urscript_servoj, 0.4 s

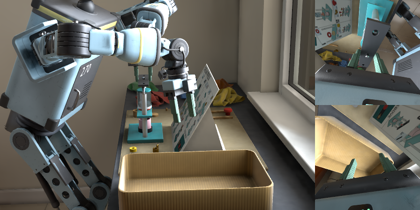R joints 138 54 -118 98 91 -76 71, 551 -350 213, 16 -9 -98, 48 88 0, 67. L joints 137 -2 -102 102 -61 96 22, 331 -8 251, -10 39 -91, -97 -24 0, 39. Torso joints 417. Base. Camera 784 -1714 654, -22 93 -28, 98 22 -3
servoj([2.4059, 0.9396, -2.0529, 1.7167, 1.5960, -1.3186, 1.2453]) # right
rq_move(99) # right
servoj([2.3914, -0.0384, -1.7731, 1.7770, -1.0732, 1.6807, 0.3907]) # left
rq_move(163) # left
set_torso([0.417])
set_base([0.000, 0.000, 0.0000])

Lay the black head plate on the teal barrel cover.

servoj([2.3425, -0.0512, -1.8170, 1.7854, -1.1244, 1.6372, 0.4047]) # left
rq_move(184) # left
